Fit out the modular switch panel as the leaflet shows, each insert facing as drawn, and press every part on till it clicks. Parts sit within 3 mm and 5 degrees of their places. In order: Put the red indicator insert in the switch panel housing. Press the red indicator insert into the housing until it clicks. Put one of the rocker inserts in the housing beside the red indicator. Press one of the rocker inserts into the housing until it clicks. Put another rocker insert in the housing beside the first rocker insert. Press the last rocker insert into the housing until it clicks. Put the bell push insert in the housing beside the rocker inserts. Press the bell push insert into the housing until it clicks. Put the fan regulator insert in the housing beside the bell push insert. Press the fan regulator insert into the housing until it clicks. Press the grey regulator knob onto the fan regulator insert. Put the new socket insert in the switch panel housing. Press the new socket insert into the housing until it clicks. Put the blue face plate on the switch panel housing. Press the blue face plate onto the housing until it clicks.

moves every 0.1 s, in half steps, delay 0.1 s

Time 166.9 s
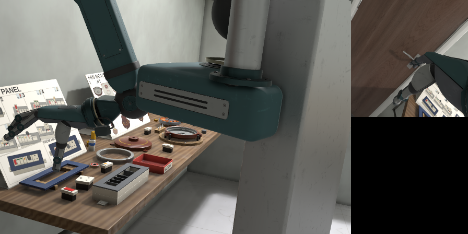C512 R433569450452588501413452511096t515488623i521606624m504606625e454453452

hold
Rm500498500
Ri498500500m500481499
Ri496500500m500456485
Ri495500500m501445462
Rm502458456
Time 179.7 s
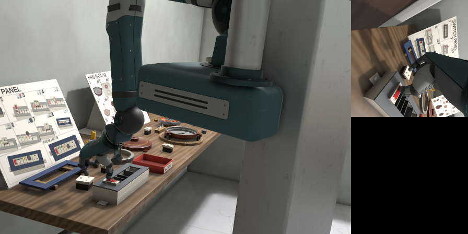C512 R454608523511591541403501525034t513514623i515582626m506544574e471471504

Rt505496502
Rt506495502
Rt506493502
R493518496t506492501
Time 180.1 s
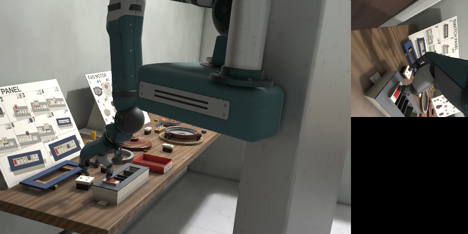C512 R455608523512591541403501525031t513516624i515582626m506544574e471470504

R495504496t506491501
R496488499500502506500t506489501
R483478499495510512500t505489500
R463474500487518518500t500497500
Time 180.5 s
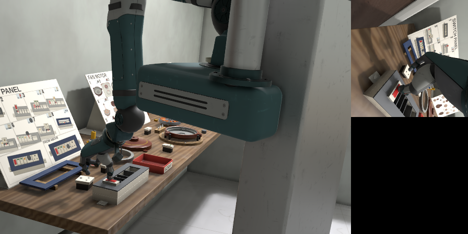C512 R455607524512591540403501526037t518510625i515582626m506544574e472469504

R442482503480530527500t497503499
R424488509470540535500t496505500
R414492512464544540500
R413492513462546542500t498502500
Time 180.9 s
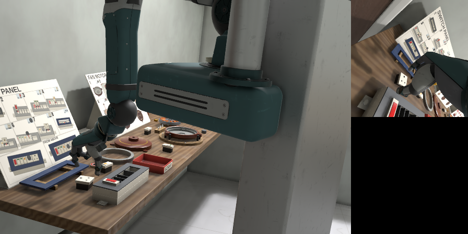C512 R444603525501597525412489545039t517509625i515582626m506544574e470466502

R414496512462546542500
R414498512462544542500
R416498510460544542500
R416498510460544542500
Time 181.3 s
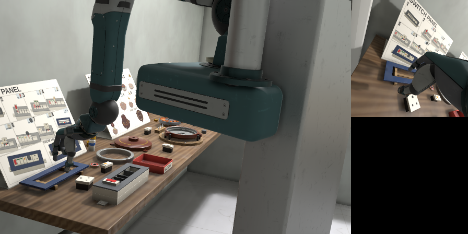C512 R425602526477597502436483575037t515511625i515582626m506544574e467469499

R421500510461542540500
R427502509462538536500
R442500506471528528500
R461500506480520520500
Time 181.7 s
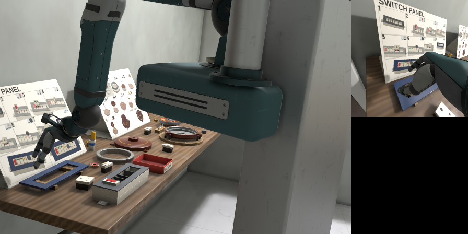C512 R407602528449585487465494594037t515511625i515582626m506544574e463475496

R482500503489510509500
hold
hold
hold
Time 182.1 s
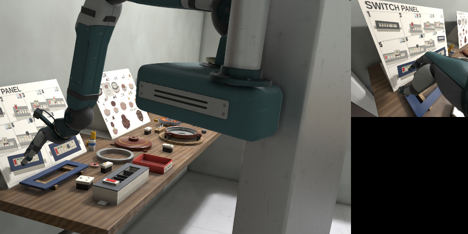C512 R401602528441579484474500597037t515511625i515582626m506544574e462477496

B500500498
B500500493
B500500484
B500500475
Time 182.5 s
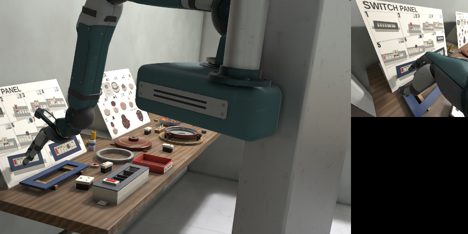C512 R402601530441579485475500597037t515511625i515582626m506544574e463477496

R500500503 B500500467
B500500459
R502500501 B500500451
R502500501499502502500 B500500445
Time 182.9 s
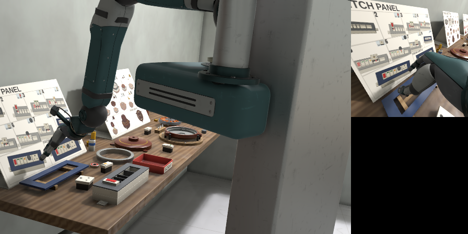C512 R413601544439579491485500599037t515511625i515582626m506544574e468477503

R502500501 B500500438
B500500432
B500500427
B500500423
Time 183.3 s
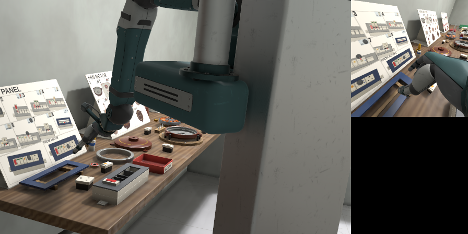C512 R435602566438579502504500600037t515511625i515582626m506544574e481478515

R502500501 B500500420
B500500416
B500500415
B500500413
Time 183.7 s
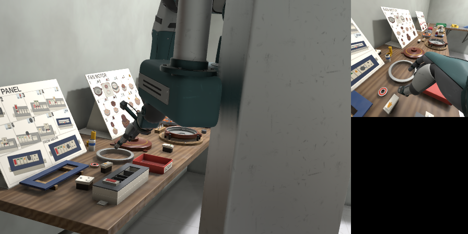C512 R468602588440579517528500596037t515511625i515582626m506544574e501478527

B500500413
B500500414
B500500415
B500500417
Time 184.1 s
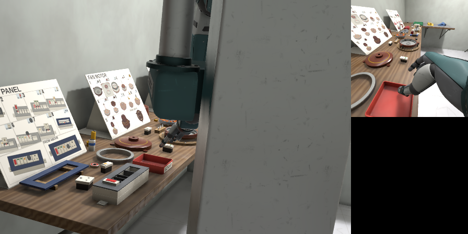C512 R508602601446579531551500586037t515511625i515582626m506544574e525478534

B500500420
B500500425
B500500431
B500500435
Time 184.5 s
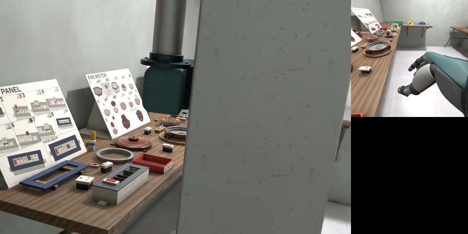C512 R546602605455579542569500573037t515511625i515582626m506544574e548478536

B500500442
R498500499 B500500448
B500500455
B500500463
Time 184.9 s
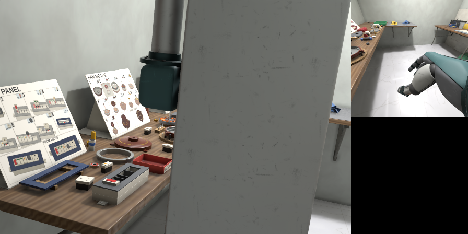C512 R573602602462578549580500560037t515511625i515582626m506544574e565478533

B500500471
R500500500 B500500480
B500500488
R497500500 B501500497
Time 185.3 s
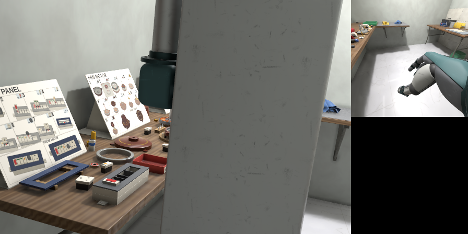C512 R586602599466578552584500554037t515511625i515582626m506544574e573478531

B508500507
B518500517
R502502504 B529501527
R500502506498498499500 B538501536
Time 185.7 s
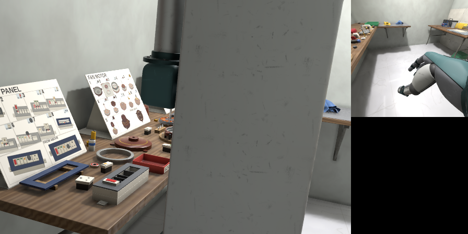C512 R583601604465578551583500556037t515511625i515582626m506544574e573478535

B548502544
B555502550
R499502502 B562503556
B566504560
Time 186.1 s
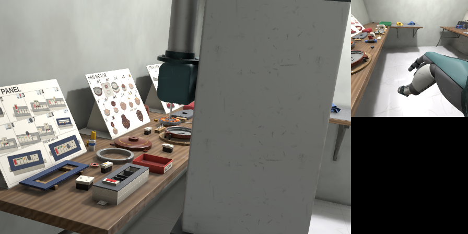C512 R568601628459579546574500567037t515511625i515582626m506544574e567477555

B570504564
B571504564
B571504563
B568504562
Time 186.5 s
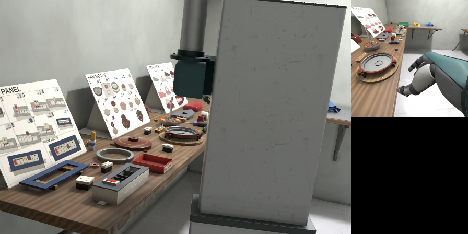C512 R540602657451579537560500580037t515511625i515582626m506544574e554477585

B565504558
B560503554
B552503546
B544502539
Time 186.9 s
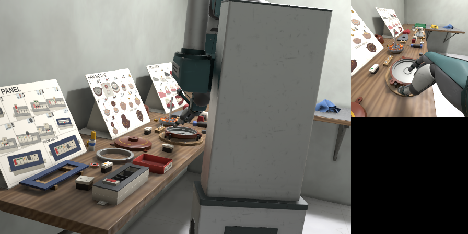C512 R512602679445579528546500589037t515511625i515582626m506544574e537477611

R500498497502500501500 B535502531
R501498498 B525501521
B514501512
R504496498
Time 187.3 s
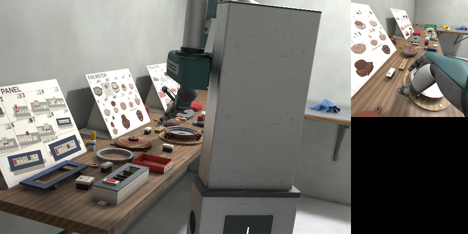C512 R497602688443579524539500592037t515511625i515582626m506544574e525478624

hold
R501498498500500500500
hold
hold
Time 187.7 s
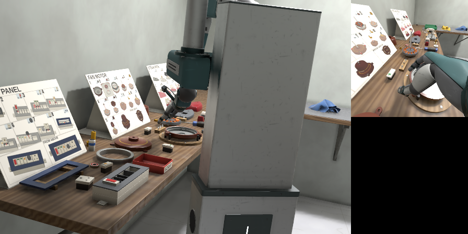C512 R496601688443579524539500592037t515511625i515582626m506544574e525478625

hold
hold
R491506516t500503500i500496500
R479514534500498500500t502517498i502482498m501500498
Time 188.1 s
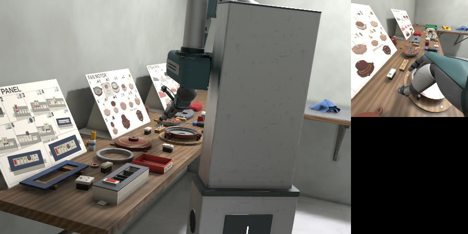C512 R496602688443579524539500592036t515511625i515582626m506544574e524478625

R469520552t501506499i501493499m501500500
R467522558502498501500t500498500i500504500
R470520551m500500501
R481514539
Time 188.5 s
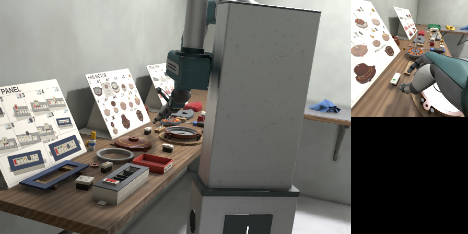C512 R489606699442578523537500593028t516517624i516576625m507544574e523485625

R492506522500500500500
hold
hold
hold
R484516507500498500500
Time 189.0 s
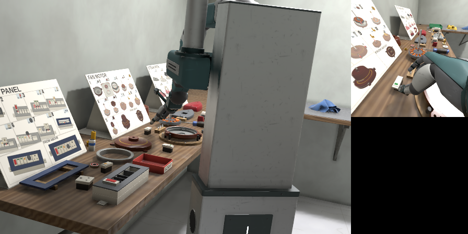C512 R488607703442578523537500593033t515514625i515580625m506544574e522489625

R466530513500496500500
R466538513500496500500
R477534509
R489530504502498501500
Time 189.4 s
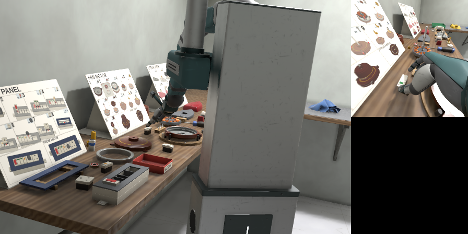C512 R482612705442578521535500594033t515514625i515580625m506544574e520497624

R497524500t500507500i500495500
R500514500
R502504501500500500500i500495500
Rt500501500i500499500
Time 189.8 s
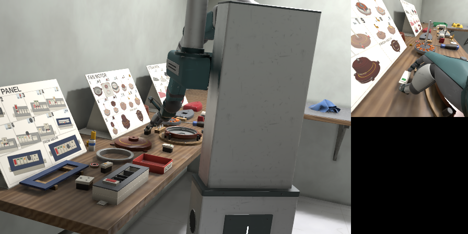C512 R481617705441578522534500594027t515518625i515577625m506544574e520503623

Rt500502500i500498500m500500499
R500502500500496494500t500502499m500500498
R499502502496492489500t500503499i500497499
R497502503494486479500m500500498
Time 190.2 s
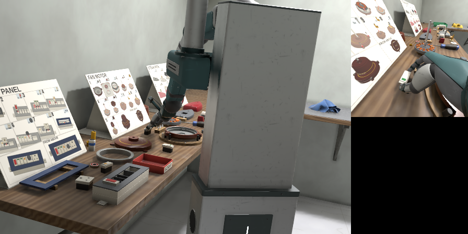C512 R481617705442579521533499594026t515519625i515576626m507544573e520503623

R497500503492480472500i500497500
R495498503493476471500
R495498503493474471500
R495498503496472471500
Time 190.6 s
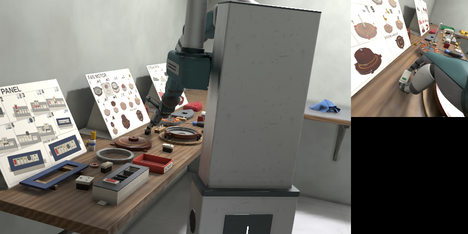C512 R481618705454588510520499598026t515519624i515576626m507544571e520501623

R495500503498470472500
R496500502499474476500
R497500500500480482500
R497500500501488490500
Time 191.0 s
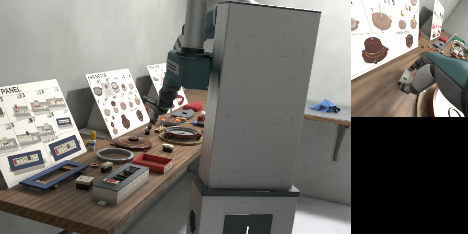C512 R481618706471596501500500600026t515519624i515576626m507544571e519502623

R499500502500496497500
R500500500
hold
R500496500t499504500i500496499
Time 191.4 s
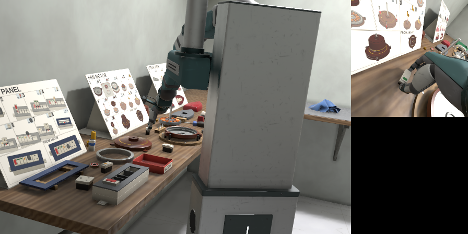C512 R481618706476597499495500600026t515519624i515576626m507544571e519502623

R500474497t500509499i501491499m500500499
R498446493500496497500t500513498i501487498m500500497
R495422475496486489500t501514498i502486498
R492416454494472479500t501515497m500500497
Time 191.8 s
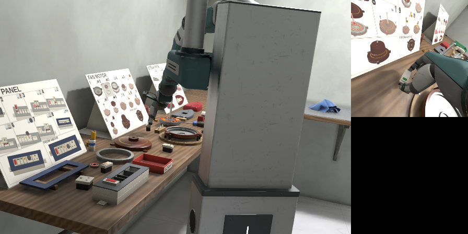C512 R480611704477597499493500600025t515520624i515575625m507544570e518495623

R487430429490458468500m500500497
R484454408487446463500m500500497
R480476397487438460500i501486497m500500497
R480492394485434462500
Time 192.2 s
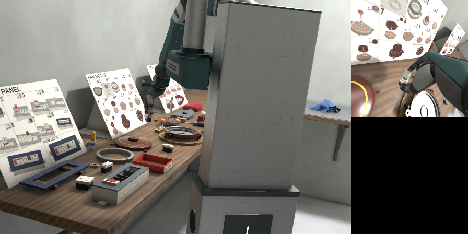C512 R479598688501599489463511592024t515520624i516575626m507544566e515475621

R480500394486432464500t501513498m500501498
R480502397484430466500
R481502395485430469500
R483502396485430471500
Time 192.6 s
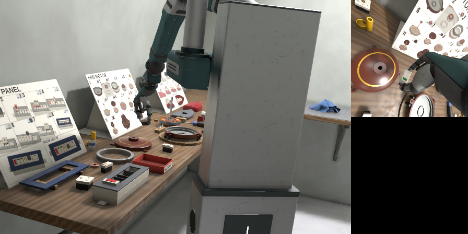C512 R476597667532594488430532564025t515520624i516574625m507545564e508467615

R483502396485428471500
R484502398485428474500
R484504398484428476500
R486504399484428479500
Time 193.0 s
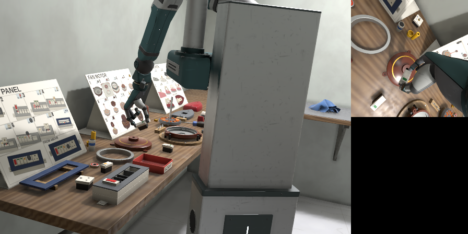C512 R474598647552586501416551519025t515520624i516574625m507545564e501462609

R487502400483426480500
R489502402483426480500
R490502403481426482500
R492502404480428483500t502515497m500500499
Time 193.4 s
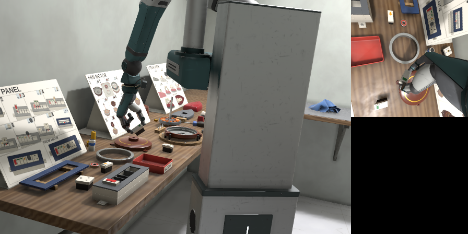C512 R472598627557579521427561470025t515520624i515574625m507545564e492461601

R492502407480428483500
R494502408479428485500
R495500410479428485500
R497500414478428486500
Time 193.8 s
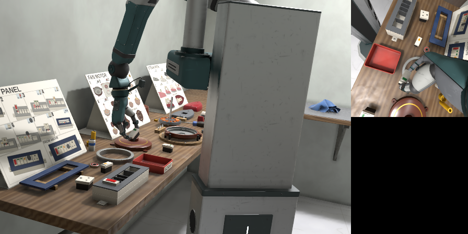C512 R469598608550578539461560430025t515520624i515574625m507545563e483460591

R498500415478428486500
R497500417476430485500
R497500417476430485500
R496500418475430487500
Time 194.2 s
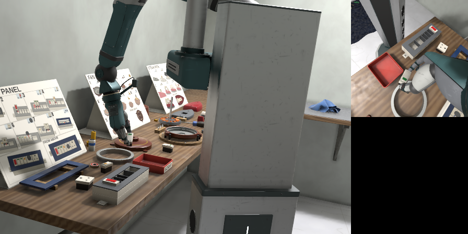C512 R467598590535581548508548413025t515520624i515574625m507545563e476461578

R497498419473432485500
R496498421472432484500
R496498421472432484500
R495500420470434483500
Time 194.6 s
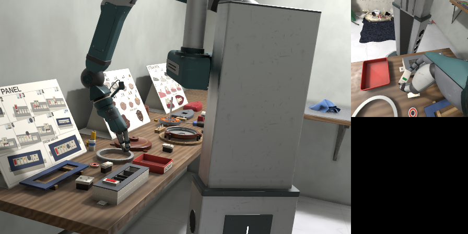C512 R466598572520587545555528421025t515520624i515574625m507545563e470463564

R494500424471438481500
R493498431473442482500
R495498446478454486500
R497500463482468490500
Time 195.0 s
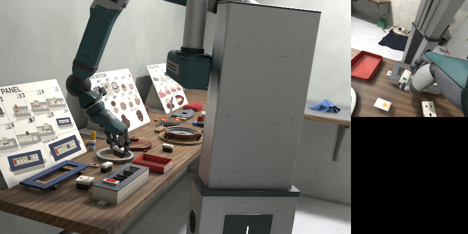C512 R464598556513593534586506450025t515520624i515574625m507545563e466467549

R500500482491484495500
hold
hold
hold
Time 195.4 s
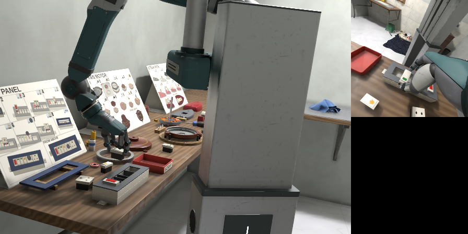C512 R464598552513595530591501459025t515520624i515574625m507545563e466468545

hold
hold
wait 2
R500500500 B496500503
B483500513
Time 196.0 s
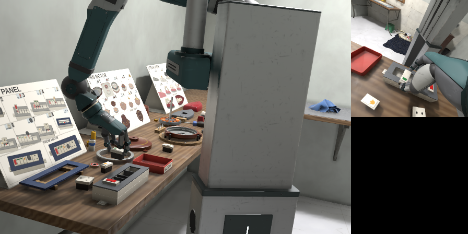C512 R464598552513595530591501459025t515520624i515574625m507545563e466468545

B468499528
B460498543
R501498490501498498500 B462498544
B474498533
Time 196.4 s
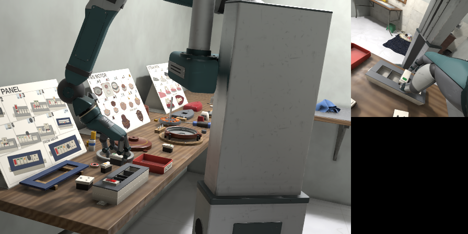C512 R465598534511594531593501464025t515520624i515574625m507545563e468469531

hold
hold
hold
hold
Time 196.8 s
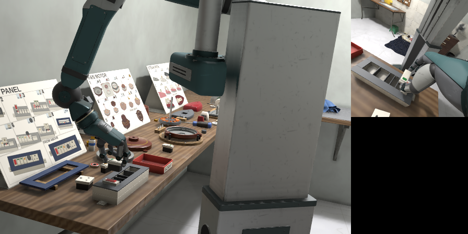C512 R465598526510595531595500469025t515520624i515574625m507545563e469469519

R503500500
R502500501
R500500503500500500500
hold
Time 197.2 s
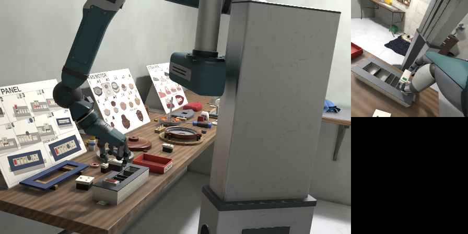C512 R466598527511595531595500468025t515520624i515574625m507545563e469469519

hold
R501512498 B500500500
R501522498501500498500
R501526498
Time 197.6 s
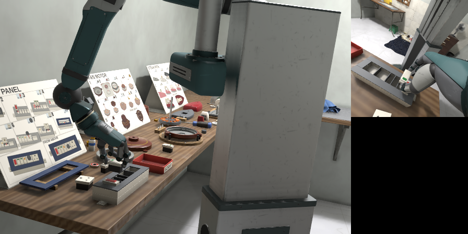C512 R466599527511594531595500468025t515520624i515574625m507545563e468470519

R500522500
R500514500
hold
hold
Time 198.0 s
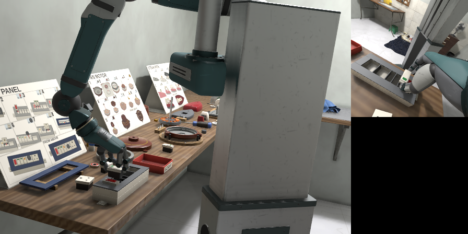C512 R466603526511594531595499468025t515520624i515574625m507545563e467474519

hold
R501502498503502500500
R501508498
R501512498
R501512498501500498500
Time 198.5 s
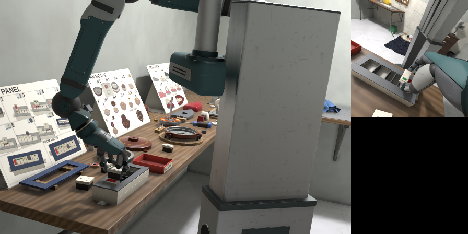C512 R466604526512594532594499467025t515520624i515574625m507545563e467475519

R500510500
R500510500
R500508500
R500508500
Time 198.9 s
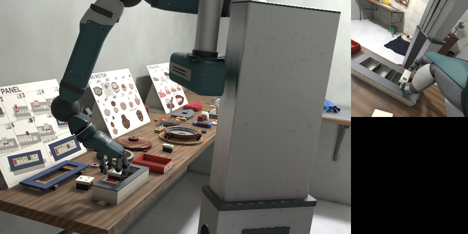C512 R466607526513594533594499467025t515520624i515574625m507545563e467478518

R502508501
R502510501
R502510501
R502512501
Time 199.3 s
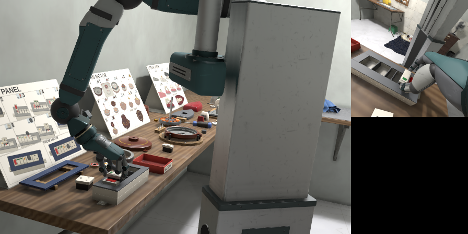C512 R466608526513594533594499467025t515520624i516574625m507545563e467479518

hold
hold
hold
Rt501511498i501490498
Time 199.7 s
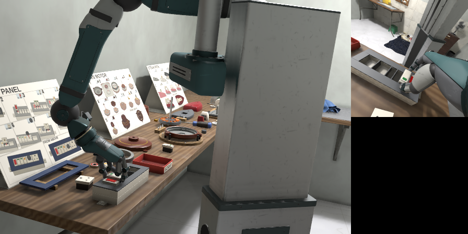C512 R466609526512594533594499467025t515520624i516574625m507545563e467481518

Rt500504500i500497500
Rt500499500i500501500
Rt500497500i500503500
Rt500495500i500505500
Rt500493500i500507500m500499505
Rt500495500i500504500m500499506
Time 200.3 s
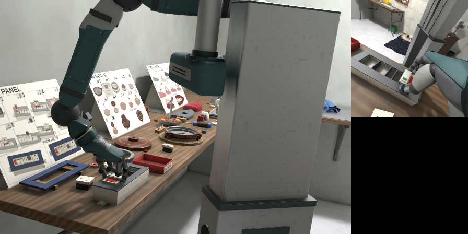C512 R466610526513594533594499467030t515516625i515577625m507545563e467481518

Rt500498500m500500507
R500496500m500500506
R500480500502500501500m500500505
R507464498500500503500
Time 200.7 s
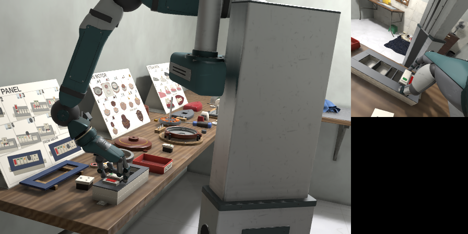C512 R466609526513594533594499467036t515512625i515581625m507544570e467481518

R535470490500496503500m500500502
R558488484500492500500
R547500487
R519506496
